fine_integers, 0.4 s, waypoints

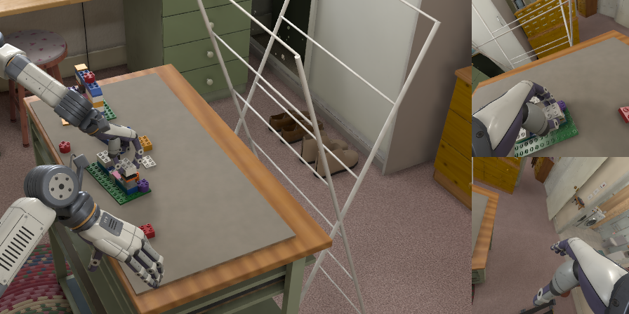R 615 -107 295, 0 0 -100, 100 0 0, 96, tips 15 -12 123, 21 106 124, 4 106 125, -13 107 122, -28 104 102. L 494 430 98, 16 -18 -97, -70 -71 2, 28, tips 15 -24 124, 24 -67 126, 7 -68 126, -10 -42 59, -21 -41 54. Base. Camera 855 -947 1214, -5 79 -61, 100 9 4
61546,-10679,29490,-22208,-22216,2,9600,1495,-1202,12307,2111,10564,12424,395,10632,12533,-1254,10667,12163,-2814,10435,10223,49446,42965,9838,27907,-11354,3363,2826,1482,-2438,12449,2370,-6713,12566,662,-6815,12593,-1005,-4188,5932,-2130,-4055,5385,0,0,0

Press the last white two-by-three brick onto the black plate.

61549,-10677,29482,-22209,-22216,3,9600,1492,-1200,12307,2112,10562,12425,393,10631,12533,-1256,10666,12164,-2816,10434,10224,49434,42953,9381,27904,-11348,3366,1311,1572,-2936,12351,2310,-6384,12483,642,-6530,12481,-1005,-4188,6032,-2067,-4058,5388,3,-4,-3
